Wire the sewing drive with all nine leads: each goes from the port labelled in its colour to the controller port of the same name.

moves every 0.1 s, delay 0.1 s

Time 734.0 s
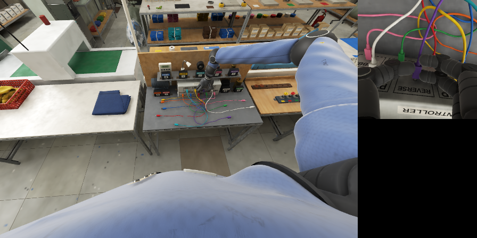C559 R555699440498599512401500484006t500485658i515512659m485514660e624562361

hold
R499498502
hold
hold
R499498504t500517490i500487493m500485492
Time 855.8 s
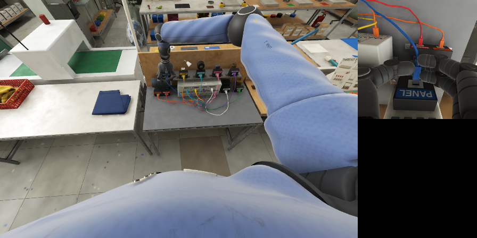C559 R474670444496600506401497489005t500484658i515509659m485514660e561551378

R497498500497501501500
R498498502
R499498504
R499499504
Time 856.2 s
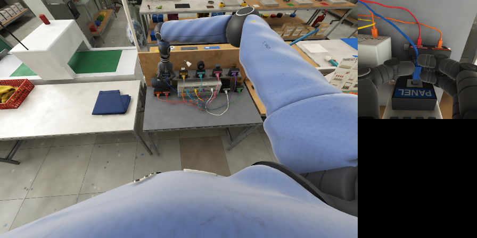C559 R473670445495600503401495490005t500484658i515509659m485514660e559552378

R499498504
R499498503
hold
hold
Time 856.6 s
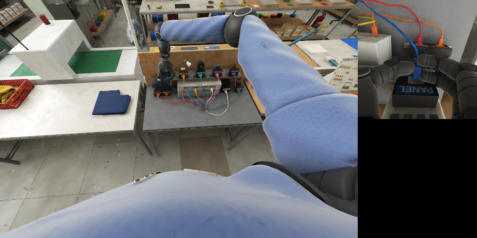C559 R473670447495600503401495490005t500484658i515509659m485514660e558552378

R499498503t500517490i500487492m500485492
R499498505t500521487i500484490m500482490
R498498506t500521486i500483489m500481489
R498498507
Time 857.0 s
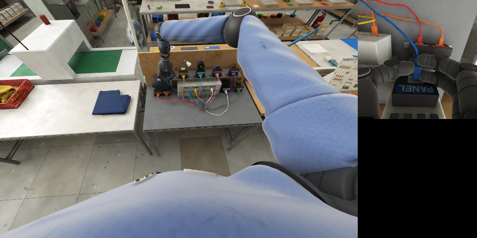C559 R473671447495600503401495490005t500484658i515509660m485514660e557552379

R498498505
hold
R499498504
hold
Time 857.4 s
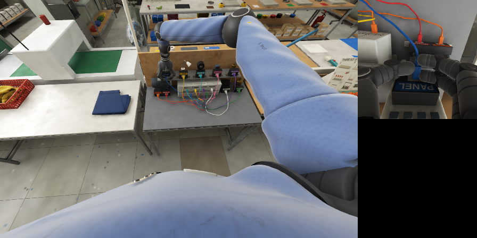C559 R473671449495600503401495490005t500484658i515509660m485514660e556552379

hold
R499498501
R499498499500500500500t500521486i500483490
Rt500515490i500490493m500488493
Rt500502497i500503498m500499497
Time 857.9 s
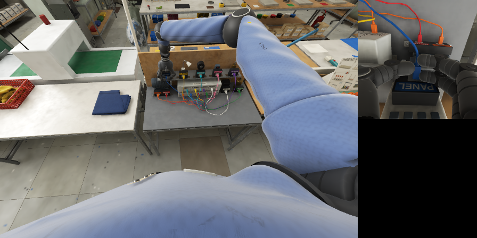C559 R473670448495600502401495490005t500484658i515509660m485514660e557552378

R498498499t500493501i500512500m500508500
Rt500491502i500514501m500509500
Rt500491502m500509501
Rt500496500i500505501m500504501
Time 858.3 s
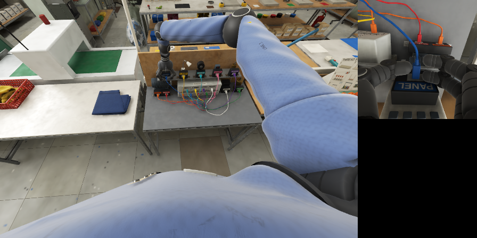C559 R473670448495600503401495490021t500477659i515520660m485521660e557552378

R500498498t500500499i500501500
Rm500499500
hold
hold
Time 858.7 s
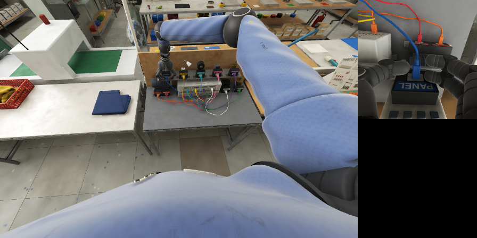C559 R473670448495600503401495490025t500476658i515523660m485523660e557552378

R499492496
R500485493t500495500i500504500m500504500
R503482487501501500500t500487501i500513501m500513501e511489501
R507483481502501500500t500485508i500521514m500520514
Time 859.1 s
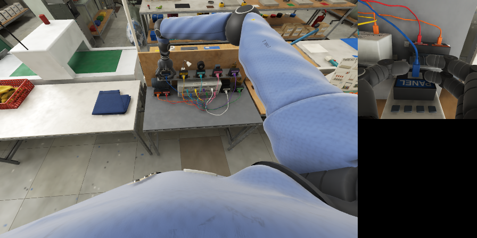C559 R473666446495600503401495490029t500473659i515525660m485525660e559550378

R512484476502500500500t500477518i500519516m500519516e524477498
R516487473502500500500t500474516i500522513m500522513e528478497
R519489473503500500500t500472509i500522505m500522505
R522492474503500500500t500480502i500522502m500522502
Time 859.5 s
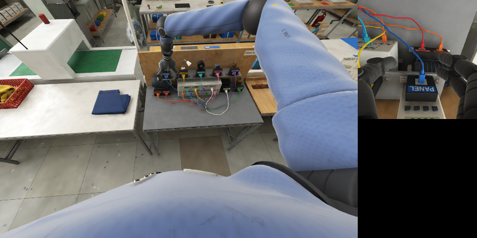C559 R479660436495600508401496491084t500445676i515551677m485551677e571541377

R524497474502501499500
R525497476502501499500
R526499478502500500500
R527501478502500500500
